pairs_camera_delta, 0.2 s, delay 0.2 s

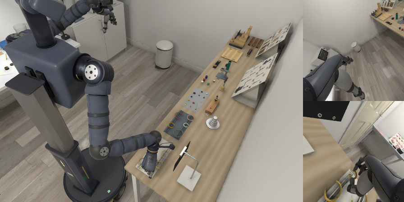R 2 405 1130, -3 68 73, -24 71 -67, 15, tips 17 26 107, 17 67 108, 6 45 65, -10 41 58, -22 41 53. L -265 -472 1252, -3 67 74, -43 66 -61, 96, tips 15 12 123, 21 -106 124, 4 -106 125, -13 -107 122, -28 -104 102. Base. Camera 1945, 3 -67 -74

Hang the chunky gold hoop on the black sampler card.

R: position x=+3 y=-8 z=-6 rotation rx=+3.9 ry=+3.0 rz=-5.5 grip=-15 thumb thumb_x=+0 thumb_y=+3 thumb_z=-2 index index_x=+0 index_y=-4 index_z=-2 middle middle_x=+0 middle_y=+0 middle_z=+0 ring ring_x=+0 ring_y=+1 ring_z=-1 little little_x=+0 little_y=+0 little_z=+0 | L: position x=+0 y=+0 z=+0 | base forward=+0 left=+0 turn_left=+0.0
